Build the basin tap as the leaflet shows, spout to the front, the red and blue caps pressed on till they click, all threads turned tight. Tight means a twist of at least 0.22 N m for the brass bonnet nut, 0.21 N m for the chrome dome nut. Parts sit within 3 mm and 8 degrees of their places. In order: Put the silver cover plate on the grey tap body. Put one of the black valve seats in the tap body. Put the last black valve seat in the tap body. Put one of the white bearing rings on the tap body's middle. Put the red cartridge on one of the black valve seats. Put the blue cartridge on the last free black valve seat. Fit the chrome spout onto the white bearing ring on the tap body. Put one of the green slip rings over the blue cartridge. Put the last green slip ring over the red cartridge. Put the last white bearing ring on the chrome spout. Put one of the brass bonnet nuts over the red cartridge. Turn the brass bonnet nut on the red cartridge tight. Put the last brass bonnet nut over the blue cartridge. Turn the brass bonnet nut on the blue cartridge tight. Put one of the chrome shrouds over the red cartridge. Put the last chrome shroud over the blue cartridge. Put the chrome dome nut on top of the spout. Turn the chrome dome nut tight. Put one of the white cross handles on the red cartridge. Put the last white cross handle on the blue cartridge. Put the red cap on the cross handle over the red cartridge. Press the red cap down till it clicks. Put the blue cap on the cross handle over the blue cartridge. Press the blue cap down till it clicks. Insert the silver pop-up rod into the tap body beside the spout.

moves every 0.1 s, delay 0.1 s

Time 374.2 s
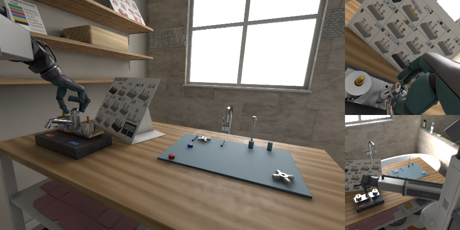C513 R409533412500600499561501579037t514522622i523574623m506574622r491530574l483531564e402482366

R502499500501446501500r500501503l500500502
R503499500501447501500l500501502
R502499500500448501500l499501505
R502500500500447501500r500500501
R502500501500446501500l500501503
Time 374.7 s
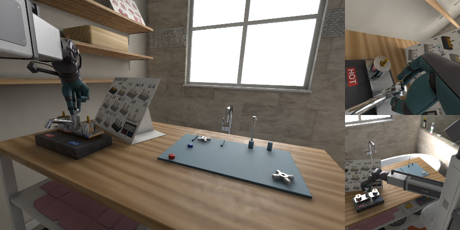C513 R409533411501600499457502590037t515522622i524573623m507574622r492531578l482532569e429482363

R502499501500447502500t500501500i500499500m500499500
R502499501499447502500t500505500i500496500m500496500
R502500501499447501500
R501500501499446501500t500504500i500496500m500496500
R501499500499447501500t500504500i500496500m500496500
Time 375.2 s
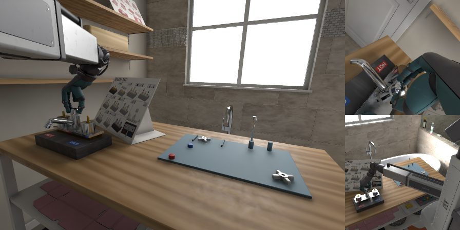C513 R409533412501600500403501523029t515526622i524570623m507570622r492531578l482532570e439482381

R501499500498446501500t500504500i500496500m500496500
R501499500498450500500t500499500i500496500m500496500
R501499501498470500500i500496500m500498500
R501499501499493500500t500508498i500497499r500500499
R501500500499521500500t501519494i499492498m499493497r500499496l501499497
